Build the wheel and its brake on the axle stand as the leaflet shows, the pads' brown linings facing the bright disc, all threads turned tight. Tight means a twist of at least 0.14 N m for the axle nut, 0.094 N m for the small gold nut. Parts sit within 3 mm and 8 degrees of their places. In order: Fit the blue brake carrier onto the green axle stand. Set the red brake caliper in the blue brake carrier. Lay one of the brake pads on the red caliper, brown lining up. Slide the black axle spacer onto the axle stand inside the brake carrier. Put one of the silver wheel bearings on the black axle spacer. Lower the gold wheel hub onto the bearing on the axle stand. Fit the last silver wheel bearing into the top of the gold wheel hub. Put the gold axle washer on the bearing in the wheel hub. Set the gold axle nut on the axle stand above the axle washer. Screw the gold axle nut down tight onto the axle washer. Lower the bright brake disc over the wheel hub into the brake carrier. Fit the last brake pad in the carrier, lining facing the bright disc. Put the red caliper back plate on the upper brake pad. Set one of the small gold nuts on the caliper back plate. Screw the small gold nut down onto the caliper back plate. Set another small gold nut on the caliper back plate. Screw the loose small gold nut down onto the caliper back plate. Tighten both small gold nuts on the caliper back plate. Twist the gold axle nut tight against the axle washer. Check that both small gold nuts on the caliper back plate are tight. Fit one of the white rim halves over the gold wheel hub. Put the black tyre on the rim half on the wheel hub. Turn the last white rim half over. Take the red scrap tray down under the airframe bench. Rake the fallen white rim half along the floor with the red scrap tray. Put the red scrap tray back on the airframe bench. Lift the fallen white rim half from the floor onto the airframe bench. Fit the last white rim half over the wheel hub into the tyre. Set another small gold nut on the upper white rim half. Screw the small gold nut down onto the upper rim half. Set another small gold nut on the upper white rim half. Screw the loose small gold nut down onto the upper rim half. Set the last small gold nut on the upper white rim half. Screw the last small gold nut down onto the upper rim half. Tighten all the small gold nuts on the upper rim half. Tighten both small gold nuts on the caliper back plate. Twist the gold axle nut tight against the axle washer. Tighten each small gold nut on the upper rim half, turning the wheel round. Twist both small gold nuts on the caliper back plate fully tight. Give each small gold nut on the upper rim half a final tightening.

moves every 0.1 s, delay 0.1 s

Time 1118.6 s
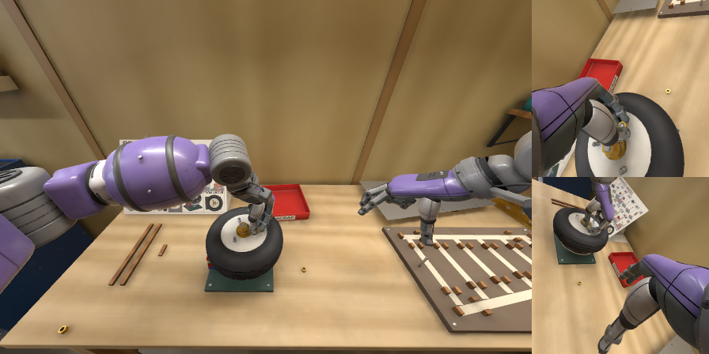C535 R568568314500600500429500571096t515488623i523606624m506606625r490540566e620558245 L496586327483597481437474427006t516464624i524443625m506444625r490460563e418538295 E500534

L501500499500556500500t500486495i498507497m499506497r500500497
L501500499500556500500r500500497
L500500499500556500500i499507498r500499497e517501508
L500500499500556500500
L500500499500556500500
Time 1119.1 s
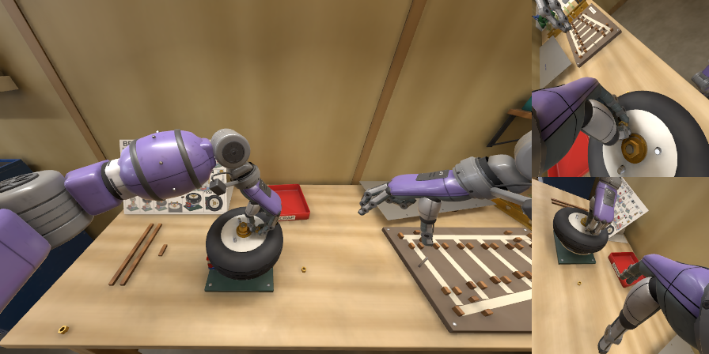C535 R568568314500600500429500571096t515488623i523606624m506606625r490540566e620558245 L496586327475597504404474515004t518463624i524443625m505445624r490459558e422540296 E500534

L499501499500556500500t495489497i498509497r500499498
L499501499500556501500e526496508
L499501499501557501500
L498501500501552501500
L499501500500534501500t495488495r500499500
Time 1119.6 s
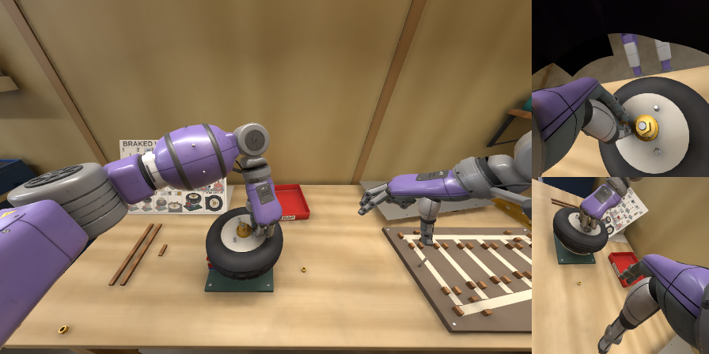C535 R568568314500600500429500571096t515488623i523606624m506606625r490540566e619558245 L496586327491597524461474588004t519462624i524442626m505445624r490458556e434539300 E500534

L499501501500514501500
L500501501500503501500
hold
hold
L500501501500498501500t497491497i499507498m500503499
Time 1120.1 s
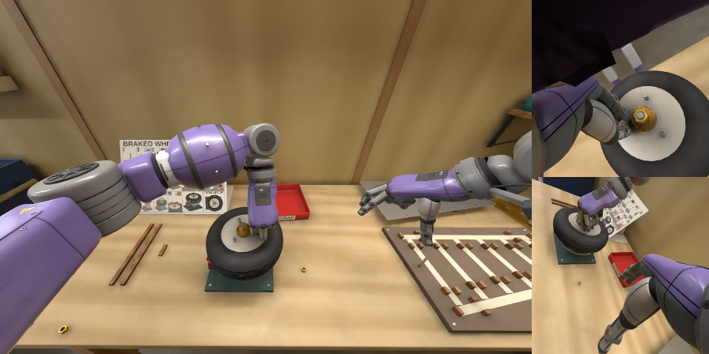C535 R568568314500600500429500571096t515488623i523606624m506606625r490540566e620558245 L497586327498597525489475596004t518462624i524442626m505445624r490457556e438539301 E500534

L500501501500496501500t499497499i500502499m500501499
L500501501501493500500t500501500i500499500m500499500
L500500500501488500500t500501500i499498500m500499500e494498499
L501499500500471500500t500502500i499498500m500498500
L501499501500454501500t500502500i500497500m500498500
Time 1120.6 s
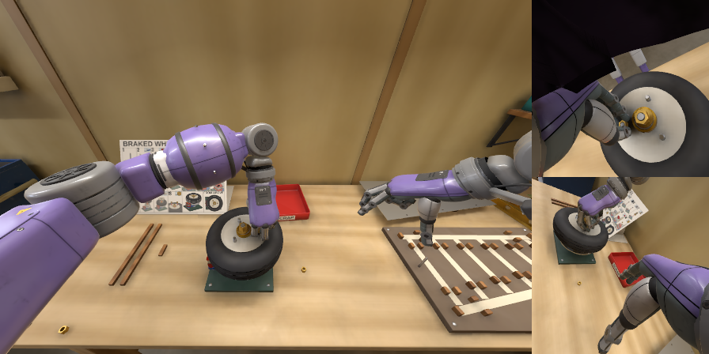C535 R568568314500600500429500571096t515488623i523606624m506606625r490540566e619558245 L496586327495597525480474595007t518464624i524441626m505444624r490457556e437539301 E500534

L501498502500444500500t500504500i500497500m500496500e476502493
L501498502500444500500t500503500i500497500m500497500
L501498502500442500500m500498500r500501502
L501499501500443500500t499501500i499500500m501498501r500501505e476497491
L500499501500444499500t498501500r500501505
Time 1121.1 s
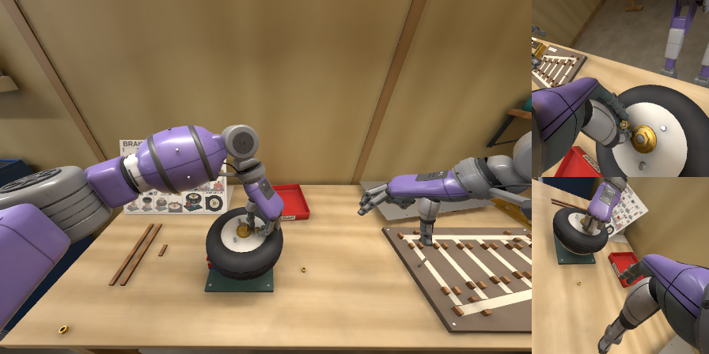C535 R568568314500600500429500571096t515488623i523606624m506606625r490540566e619558245 L496586327476596511412474540015t518468624i524436626m505439624r490457556e426540298 E500534

L500500501500443499500r500501506
L500501501500443499500m500499500r500501505
L499501502500444500500r500501504e492494497
L499502502499443500500r500501502
L499502501500443499500
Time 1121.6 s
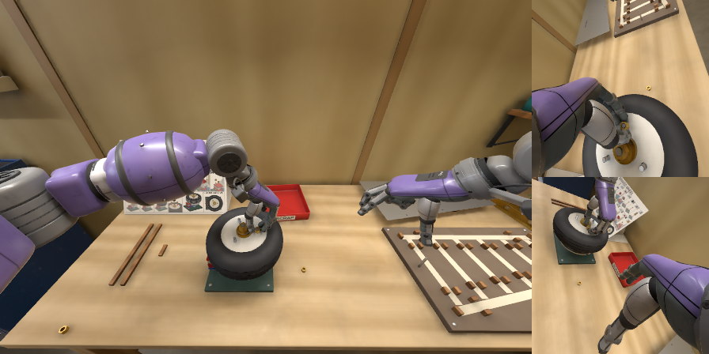C535 R568568314500600500429500571096t515488623i523606624m506606625r490540566e619558245 L496586327478597486420474446017t516469624i523437626m506437625r490459565e418538295 E500534

L499502500500443499500
L499502501500446500500e513498507
L499502501500465500500i501500500
L500501500500486500500i501499500
hold
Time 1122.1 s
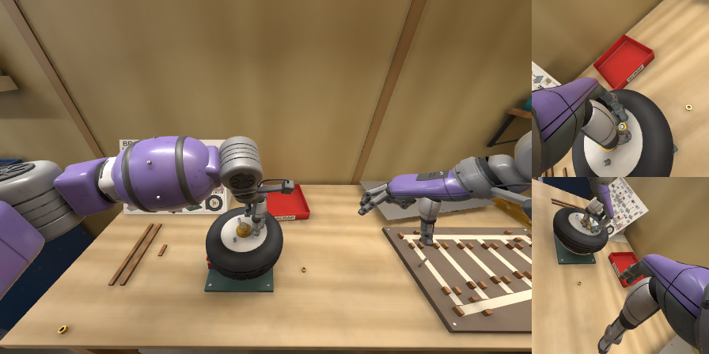C535 R568568314500600500429500571096t515488623i523606624m506606625r490540566e619558245 L496586327498597475492475404016t516469624i523439625m506437625r490460566e421536296 E500534

L500501500i500497500
hold
hold
L500500500500502500500t499496500i500502501m500505500
L500500500500503500500
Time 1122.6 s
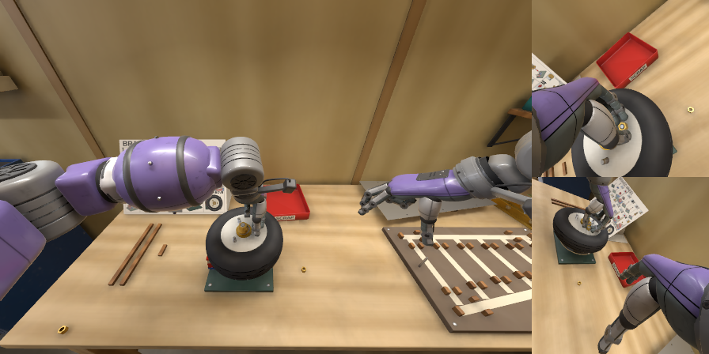C535 R568568314500600500429500571096t515488623i523606624m506606625r490540566e619558245 L496586327499597474494474404016t516469624i523438625m506438625r490460566e422536297 E500534

L500501500500504500500t500496500i500503500m500505500
L500501500500505500500t500501500i500505500m500505500
L500501500500508500500i500505500m501500500
L500500500500514500500i500505500m500499500
L501500499499530500500t500498499i500501499m500502499
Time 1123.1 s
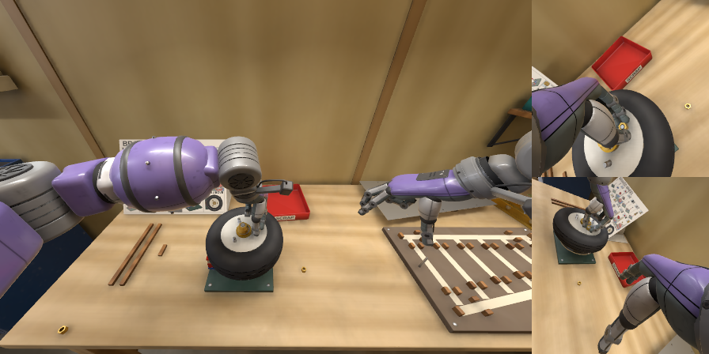C535 R568568314500600500429500571096t515488623i523606624m506606625r490540566e619558245 L496586327496597475483475405010t515468625i524444626m507443626r490460566e421537296 E500534

L501501499500546500500t500491498i499502499m500505499r500500499
L501501498500554500500t501487496i499506497m500507497r500500497e492500496
L501500498500557500500t501486496i498508497m499507497
L501501498500557500500i498509497r500500497
L501500499500555500500t500488496i498507498r500500497
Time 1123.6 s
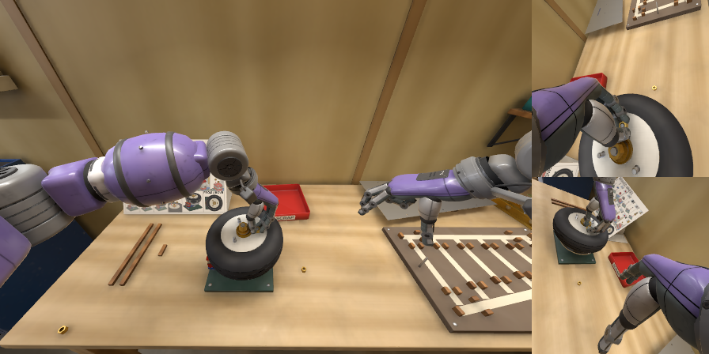C535 R568568314500600500429500571096t515488623i523606624m506606625r490540566e619558245 L496586327478597487417474450005t517464624i524444625m506445625r490460563e417537295 E500534

L500500499500555500500
L499500499500556500500r500500497e516502507
L499501499500556500500
L499501499500556500500r500499497
L499501499500555500500e524499508
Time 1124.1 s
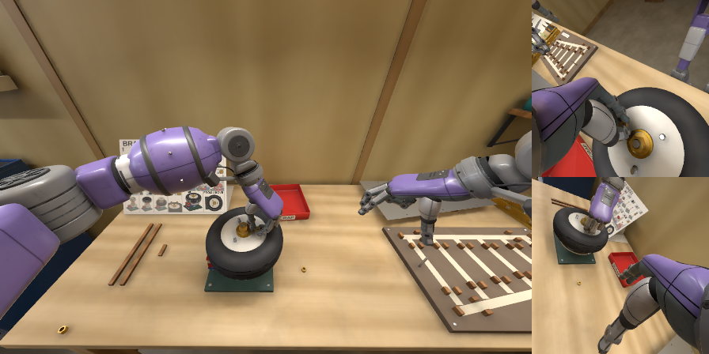C535 R568568314500600500429500571096t515488623i523606624m506606625r490540566e619558245 L496586327477597511413474542004t517464623i524443626m505445625r490460559e424539297 E500534

L499501500500557500500
L498501500501556500500t498489496i498508497r500499499
L498501500501553500500e521496506
L499501501500533501500
L500500501500514501500r500499499
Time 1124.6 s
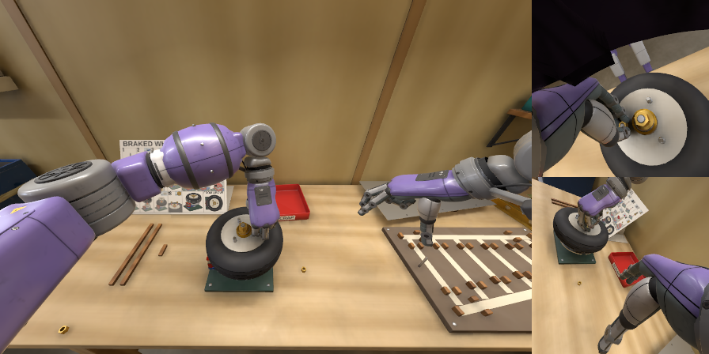C535 R568568314500600500429500571096t515488623i523606624m506606625r490540566e619558245 L496586327497597525484475595004t517464623i523444626m505446625r490458556e436538301 E500534

hold
hold
L500500501501498500500t499492498i499506498m500504498
L501500501501497500500t500497499i500502499m500502499
L501500501500493500500t500501500i500499500m500499500
